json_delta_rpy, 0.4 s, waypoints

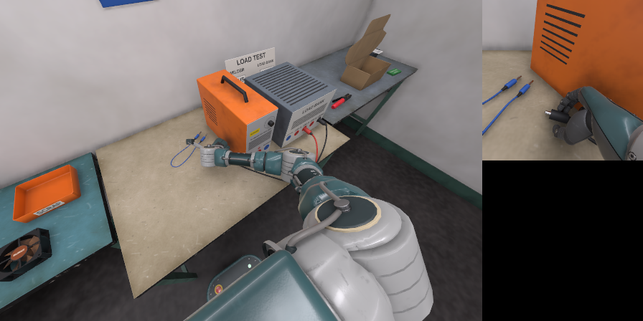R 628 -213 19, 37 3 -93, 48 -86 16, 30, tips 15 26 124, 24 69 125, 6 73 125, -10 41 66, -22 39 59. Base. Head -32 55. Camera 115 -42 679, 49 -31 -82, -53 -85 0

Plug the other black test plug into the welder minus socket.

{"arm": {"position": {"x": 0.1, "y": -0.3, "z": -0.4}, "grip": 0.25, "thumb": {"thumb_x": 0.0, "thumb_y": 6.6, "thumb_z": 0.0}, "index": {"index_x": 0.1, "index_y": 0.4, "index_z": 0.1}, "middle": {"middle_x": -0.1, "middle_y": 0.4, "middle_z": -0.1}, "ring": {"ring_x": 0.0, "ring_y": -0.2, "ring_z": -0.6}, "little": {"little_x": 0.3, "little_y": 0.2, "little_z": -0.2}}, "base": {"forward": -0.1, "left": -0.9, "turn_left": 0.0}}
